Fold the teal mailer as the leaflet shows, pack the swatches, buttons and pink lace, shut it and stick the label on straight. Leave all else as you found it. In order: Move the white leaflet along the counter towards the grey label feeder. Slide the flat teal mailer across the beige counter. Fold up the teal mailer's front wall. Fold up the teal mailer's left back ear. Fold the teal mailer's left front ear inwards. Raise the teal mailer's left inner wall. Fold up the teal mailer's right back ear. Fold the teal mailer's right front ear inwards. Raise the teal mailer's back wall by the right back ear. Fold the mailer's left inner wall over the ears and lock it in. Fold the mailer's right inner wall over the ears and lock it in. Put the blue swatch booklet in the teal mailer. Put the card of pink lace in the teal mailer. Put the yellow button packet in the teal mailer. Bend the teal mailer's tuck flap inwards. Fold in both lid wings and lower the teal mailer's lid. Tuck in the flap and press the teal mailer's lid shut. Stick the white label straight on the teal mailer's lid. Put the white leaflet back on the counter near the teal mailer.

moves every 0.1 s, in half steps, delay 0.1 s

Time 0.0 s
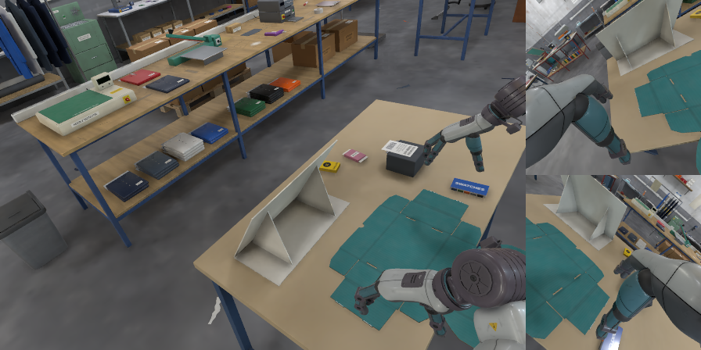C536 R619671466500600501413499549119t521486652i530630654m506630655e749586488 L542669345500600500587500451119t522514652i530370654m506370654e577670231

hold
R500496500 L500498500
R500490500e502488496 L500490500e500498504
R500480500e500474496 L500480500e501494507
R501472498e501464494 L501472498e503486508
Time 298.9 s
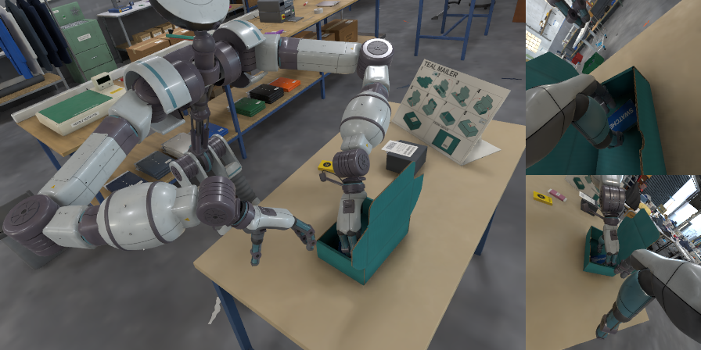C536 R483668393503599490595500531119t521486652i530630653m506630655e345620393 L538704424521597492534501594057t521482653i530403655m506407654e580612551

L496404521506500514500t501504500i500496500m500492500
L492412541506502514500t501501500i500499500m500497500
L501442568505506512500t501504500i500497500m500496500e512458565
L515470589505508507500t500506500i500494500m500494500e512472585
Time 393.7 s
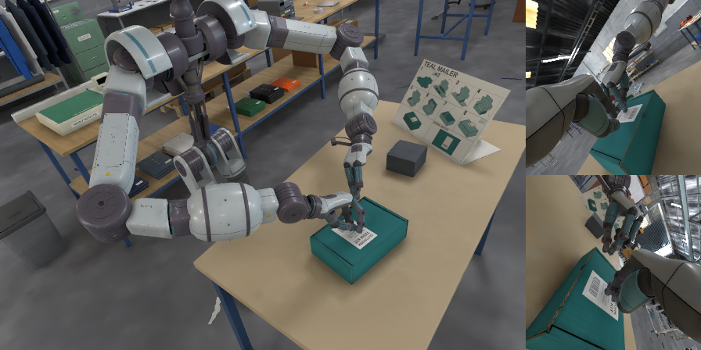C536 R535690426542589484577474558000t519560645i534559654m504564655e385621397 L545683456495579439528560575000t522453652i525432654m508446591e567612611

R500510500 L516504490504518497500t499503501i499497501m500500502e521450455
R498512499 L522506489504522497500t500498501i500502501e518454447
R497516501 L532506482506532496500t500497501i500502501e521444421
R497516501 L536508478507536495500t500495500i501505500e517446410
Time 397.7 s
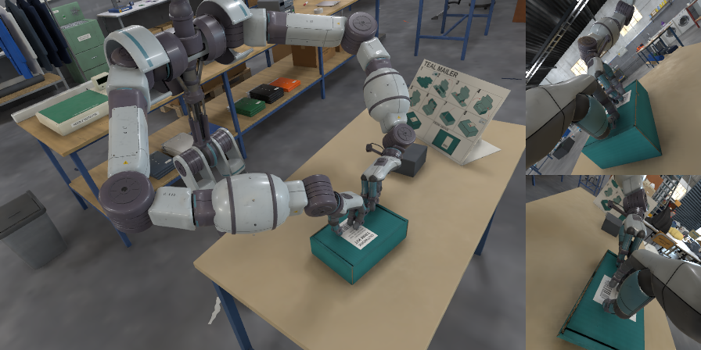C536 R533693428502600501580498560030t526533653i530583654m506583654e405615397 L554693451478584450557553563000t519445647i529434655m509445579e573598583

R530514459t492499500
R531514457t490499500
R528508463t494500500i500501500
R522498471t496504499i500498500m500499500
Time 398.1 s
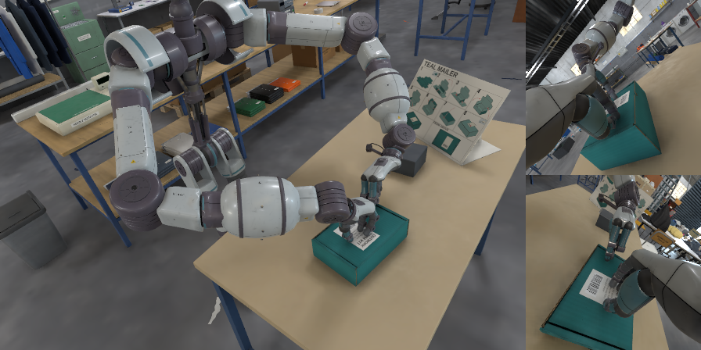C536 R538692421501600501580498560030t525534653i530583654m506584654e409616398 L554693451478584450557553563000t519445647i530435655m509445579e573598583

R515490480499500493500t498511497i500493499m500496499e501492498
R506488492494500486500t501520494i500487497m500493498
R498492499492502480500t502518495i500488497m500493498 Li499505499
R494502504493504478500t499491502i500504501m499502501 Lt500502501i499503500m500499498
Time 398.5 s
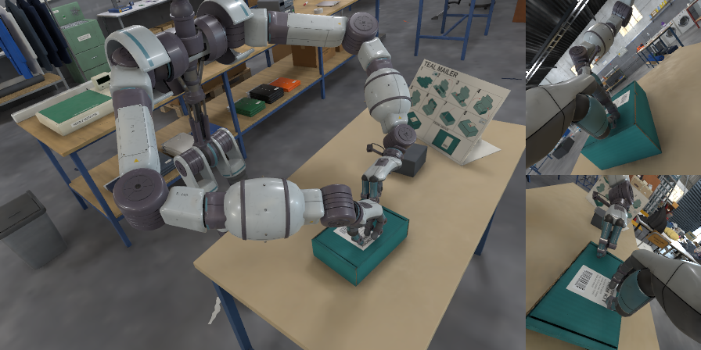C536 R542690417506600499580496560013t522545651i530577653m506580653e410615398 L555693450478584450557553563000t520445647i530435655m509445579e573598583

R496504503491504478500t499488505i500505503m499501502 Lt501500500i500505498m500499499
R499504502491502478500t499491504i500503502m500498501 Li500505498
R499504502492502476500t500500502i500497501m500496501
R496504503492502476500t500505500i500495500m500495500
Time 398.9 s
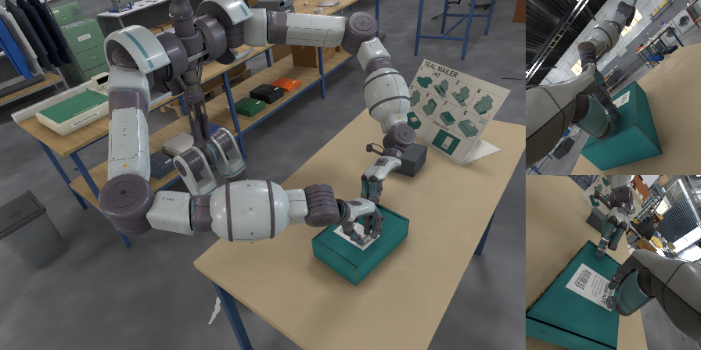C536 R542690417524597492579485559016t521540653i530576654m506577654e399618397 L555693451478584450557553563000t519445647i530435655m509444578e573598583

R496504503493502478500t500505500i500495500m500495500
R497504501493504478500t500506500i500494500m500495500
R499508502493502483500i500495500m500495500 Lt501502501i499502499m500500499
R499520502496500491500t500504500i500494500m500495500 Lt501499500i500504498m500501500
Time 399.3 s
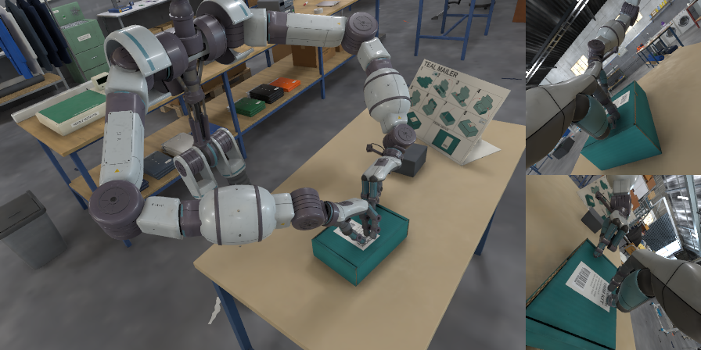C536 R542690417538592486578477558006t522546653i530571655m506572654e393621398 L555693451478584450557553563000t519445647i530435655m509444578e573598583

R495522504498500495500t500505500i500495500m500495500
R486520515t500502499i500498499m500499499e488504501 Li500505499m500500501
R480520526t503510497i500492497m500496498 Lt501505502i499499501m500499498
R476518533t506519493i499485494m501493497 Lt501503501i499501500m500500501
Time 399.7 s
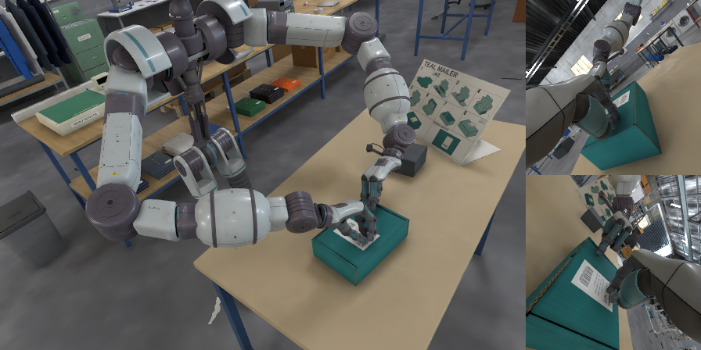C536 R540692419543589484577474559000t517552652i530566655m506567654e390622398 L555694451478584450557553563000t519445647i530435655m509444578e573598583

R471516539t507529488i499479491m501489496 Lt501500500i500505498
R468516540i499479491m501490496
R469518538i499480491
R469520538t505523490i497484493m500492496 Lt501498501i499506498
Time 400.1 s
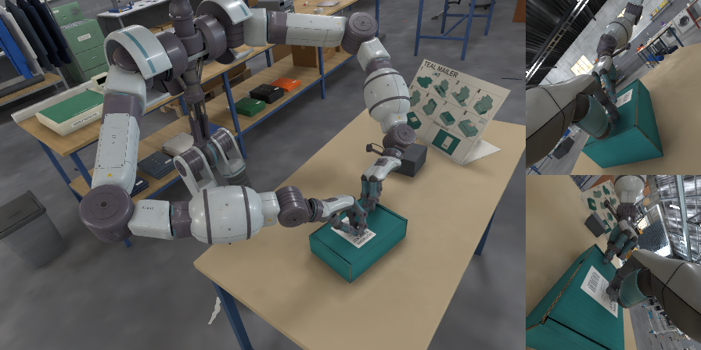C536 R535692426544589484576473559000t519556652i532562654m506565654e385623399 L554694451478584450556553563000t519445646i530435655m509444579e573598583

R470520536t505520491i497488494m500493496 Lt502499502
R471520535t506519492 Lt502502504i498502500m500500501
R477520527m501493497 Lt502501503i498504499m500501503
Rt506523490i497485493m501491496 Lt502500502i498507497
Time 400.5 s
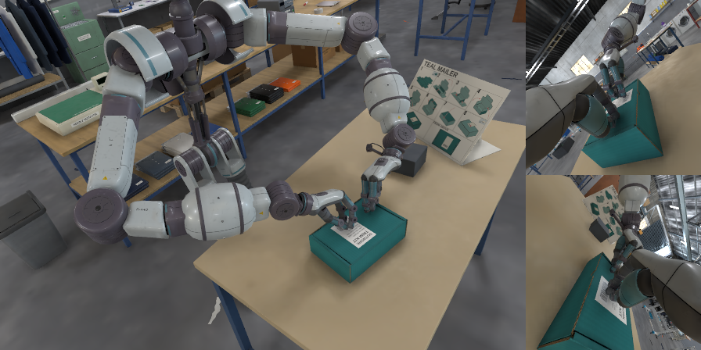C536 R529692434543589484576473559000t518556652i532561654m505565654e379627400 L554693451478584450556553563000t519443648i528433656m509444580e573598583

R495518504t506522490i497485493m501492496 Lt503499501i499509496m500500502
Rt505514494i499491496m500495497 Lt504498501i500511496m500499500
Rt504508497i501495498m500497499 Lt504497501i501512496m500499499
Rt504503499i502498500m500499500 Lt505496500i501513496m500500498
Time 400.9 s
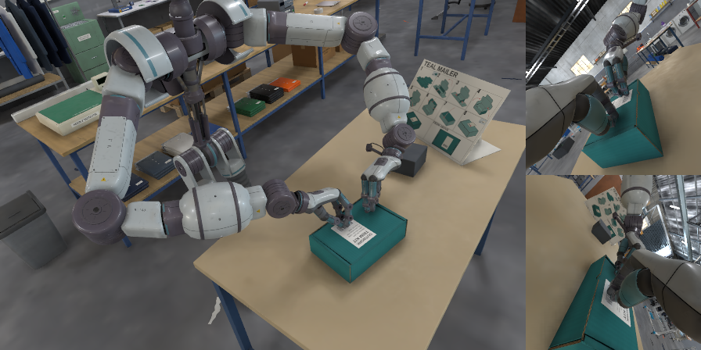C536 R528693436543589484576473559000t516555651i529562654m505565654e378627400 L554693451478584450556553563000t518442649i526432656m509445582e573598583

R500504500t503500499i501500500m500499500 L500496496t504498500i501512496m500500499
R500480500t502495500i501505501m500503500 L499468497t504506501i500505498m500501504
R490452488501502503500t502493500i501507501 L508442506502494501500t503511502i499499499m500500507
R471434465502506501500t501488501i501511502m499508501 L522428527504484505500t503517502i499490500m500500507
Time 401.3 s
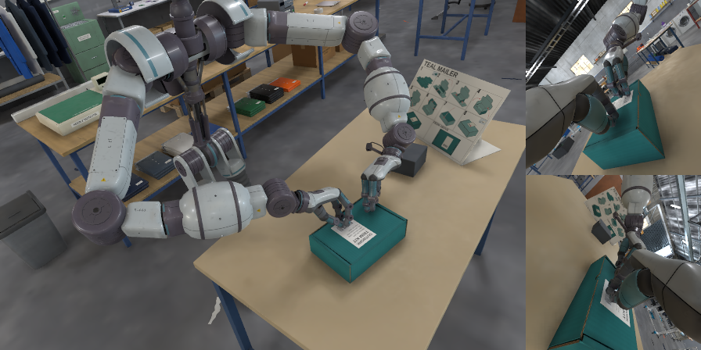C536 R528691435542589485577474559000t518553651i532563654m505566654e378627400 L554691451478584450556553564000t517444650i527433656m509445581e574597584

R449452447504510502500t501492502i500506501m500504501 L533440553509470509500t502511502i499494501m500500508
R435474435506512501500t501493501i499506500m500505500e429454490 L545456570511458513500t501508501i499493501
R433484425507514499500m501503500e423452492 L554464579512454515500t501504501i499496500
R433490421507514499500t501494500i499506499m501506499e425454497 L560470580514452516500t500507501i498494500
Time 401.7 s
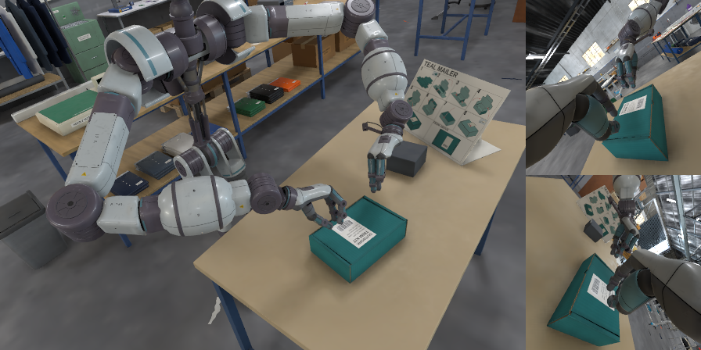C536 R518680425541590484581473553010t520543653i532573655m505573655e367617397 L562677460484586451538551577002t520458652i525425656m509445591e574586601

R431492420506514501500t501498501i499502500m501502500e428456504 L561470578515450514500t500502500i499498499m500500501
R431490420506514501500t501496501i499504500m500504500e431456507 L559466578513450514500t500504500i499497499
R430490421506514501500e435458509 L555468580513452514500t501502500
R429492423506514501500t501495500i499505500m500506500e436462510 L557472581515452514500t501505500i499495500
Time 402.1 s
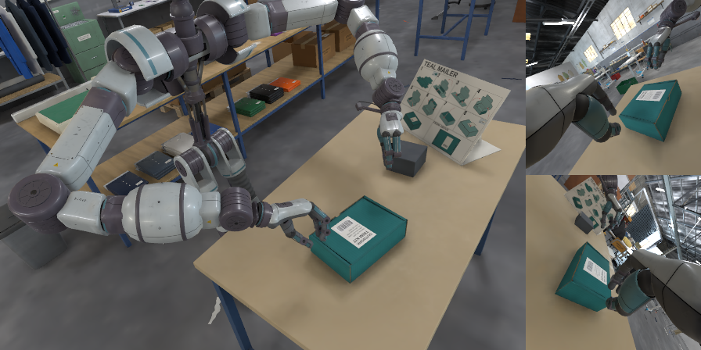C536 R501676405540590484586469541020t521538653i530578655m506578655e347605398 L577669480493589456496544590010t521463653i524421655m509445593e569576627

R432490422507514499500t500499500i499501500m500501500e440464512 L561468578515450514500
R431490420506514501500t500497500i500503500m500503500 L561470578515450514500t500505500i499494500e473450558
R431488420506514501500t500499500i500501500m500501500 L560468576515450514500t500503501i499497500e470466559
R433488421506514501500t500495500i500505500m500505500 L560466576516452513500t500505501i499495500e468490558
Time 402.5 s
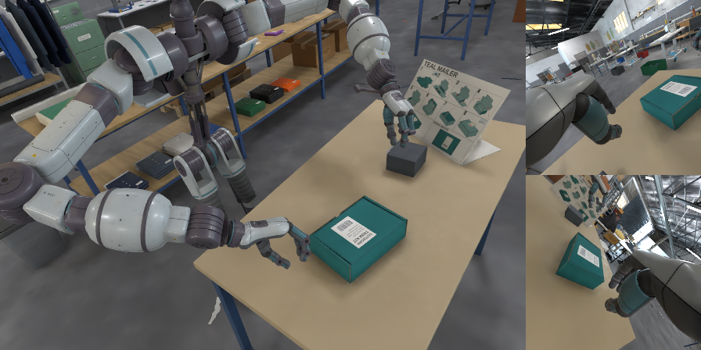C536 R485673387538591484590468530027t521535653i530582655m506582655e334597402 L591662498497593463458532585018t521468653i523415655m509445593e562566641

R430492421506516501500t500499500i500501500m500501500 L561470578518452514500t500503500i499498500e466514561
R433488421507516499500t500496500i500504500m500504500 L561466578517452515500t500505500i499495500e466526557
R430490421506514501500t500499500i500501500m500501500 L561468578517450515500t500501500i500499500e471526548
R432488422506514501500t500495500i500504500m500504500 L564468576516450513500t500504500i499496500e478518534
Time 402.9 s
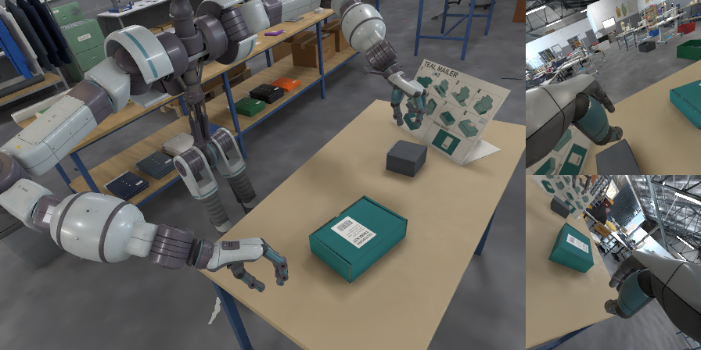C536 R472671372537592485592466519032t521532653i530584655m506584655e327593405 L602655514498596472430519569024t521472653i522412655m509445593e557569651

R440490429504512500500t500499500i500501500m500501500 L564468576516450513500t501501500i500498500
R453492442504510500500t500496500i500504500m500504500 L564464576516450513500t500505500i499495500
R469498464t501494500i500506500m500506500 L566466577518450514500t500501500i500499500
R488500485500504500500t501490500i500509500m500509500 L567466575518452514500t500504500i500496500
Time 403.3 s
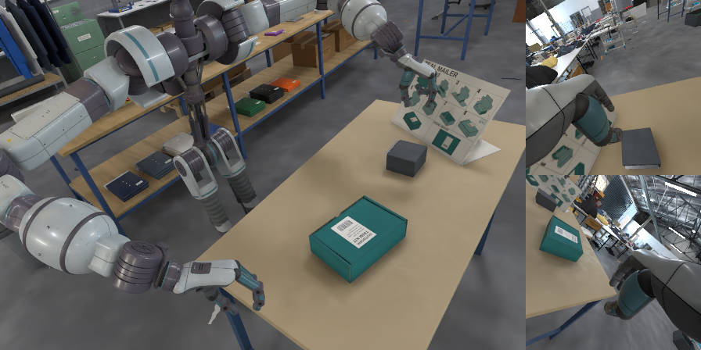C536 R459668357536592486593465510039t521529653i530588655m505588655e321589407 L615648531496598481408504538029t521475653i522408655m509445593e552572658

Rt500489500i500511500m500510500 L569466576516452513500t500501500i500499500
Rt500488500i500511500m500511500 L568466578516450513500t500505500i499495500
Rt500489500i500511500m500511500 L565466574516452513500t500501500i499499500e516478477
Rt500489500i500511500m500511500 L560468567516456513500t500504500i500497499
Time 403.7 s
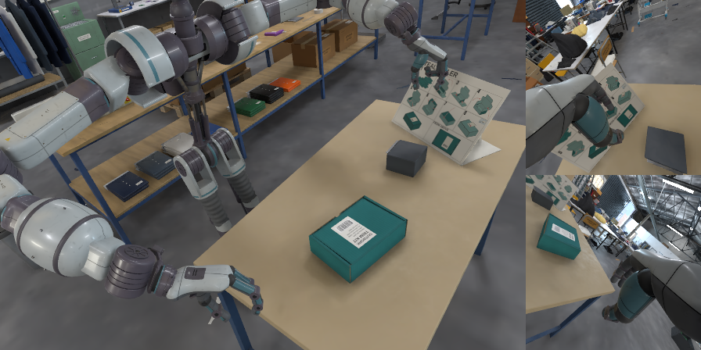C536 R457668356536592485593465508063t521516653i530600655m505600655e320588408 L629641549490599489400490502033t521479653i521405655m509445593e553570657

Rt500492500m500508500 L552472556515462510500t500501500i500500499
Rt500495500 L538478540510474507500t500505500i500496500
L524488524507484504500t500507500i500493500
L511496510t500508500i500492500
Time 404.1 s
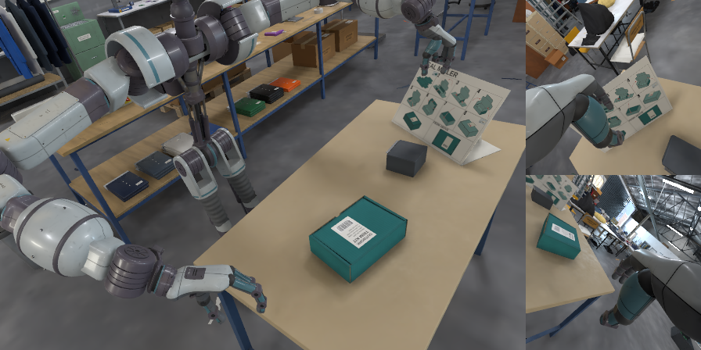C536 R457668355535592485593465508086t521505654i530611655m505611655e320589408 L639635563484598493406482472040t521483653i521401655m509445593e556566652

hold
Li500498500
hold
hold
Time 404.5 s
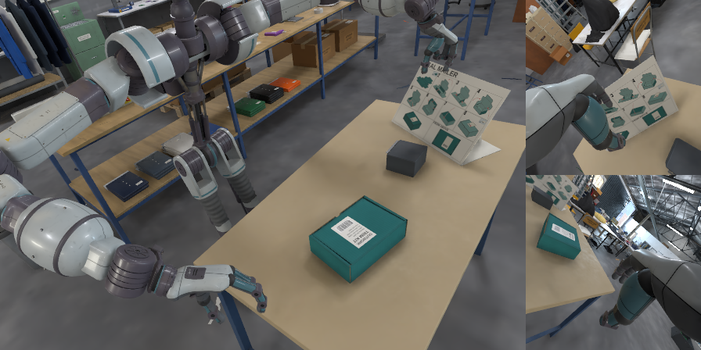C536 R457668356535592485593465508086t521505654i530611655m505611655e320589408 L640635564484599495406483470049t521489653i521395654m509445593e556566652

hold
L499498502
hold
hold
hold
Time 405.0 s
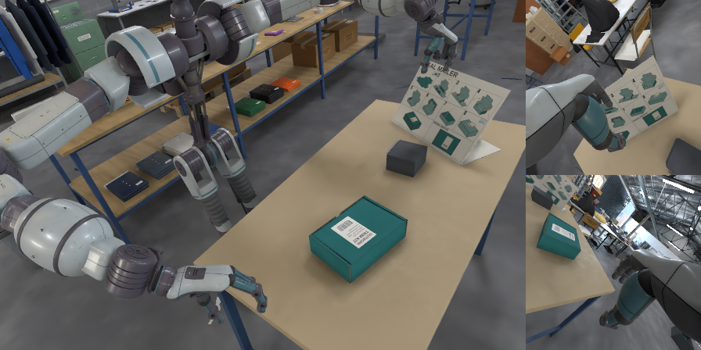C536 R457668356535592485593465508086t521505654i530611655m505611655e320589408 L640634564484599495406483470050t521490653i521395654m509445593e556566652

hold
L500500500t500504501i501495501m500500508
Lt500512501i504489501m498490533
Lt500519500i506480500m497458555
Lt501519498i507482498m497430549
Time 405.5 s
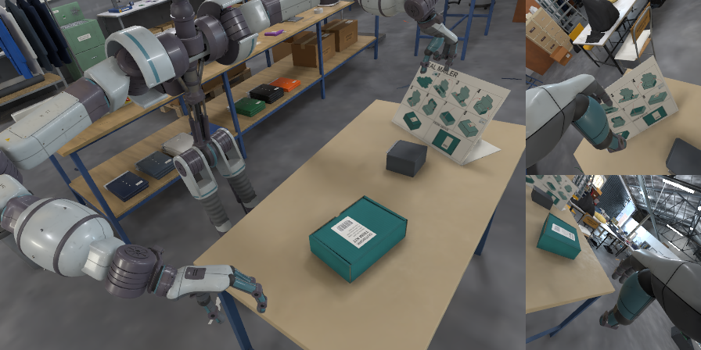C536 R457668355535592485593465508086t521505654i530611655m505611655e320589408 L640634564484599495406483470058t521495654i522389655m508445606e556566652

Li505489498m499437526
Li503496499
Lm501487499
hold
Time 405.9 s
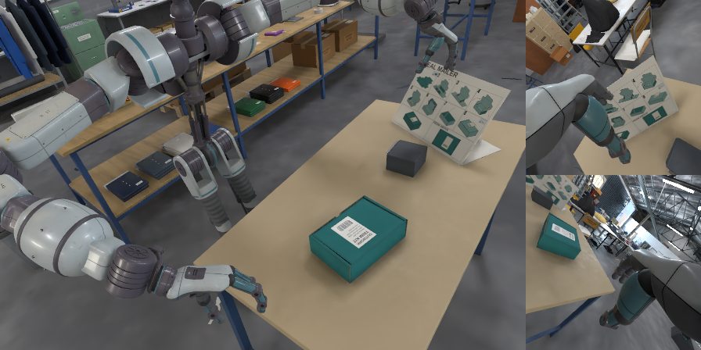C536 R457668356535592485593465508086t521505654i530611655m505611655e320589408 L640634564484599495406483470119t522513652i530371654m505373655e556566652

L507500504t500498501i500503501m500502500
L529500510t500495501i500505501m500505500
L556498518t500492501i500507501m500507500
R500500500 L581498526t500489501i500507500m500508500
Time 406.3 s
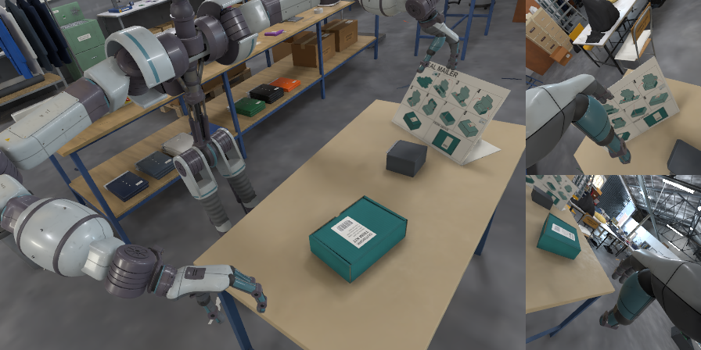C536 R457668356535592485593465508086t521505654i530611655m505611655e320589408 L643634565484599495406483470118t522512652i530374655m506373655e556566651

L594500531t500489501i500508500m500509500
L597498530i500509500m500510500e521486459
L591498529i500510500m500511500e523486456
L573494524t499498498i500511500m500511500e520492461
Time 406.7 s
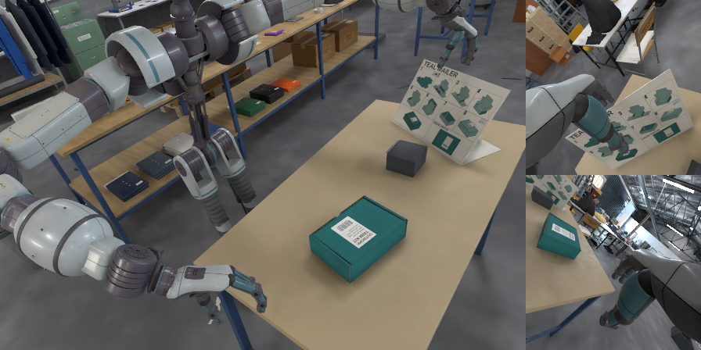C536 R457668356535592485593465508086t521505654i530611655m505611655e320588408 L664634572483598495406482470092t522498655i530386655m506386654e562563641

L547502518t499495499i500511500m500511500e514498473
L523496507t500492500i500510500m500511500
Lt500490500i500510500m500511500
Lt500490500i500504500m500505500
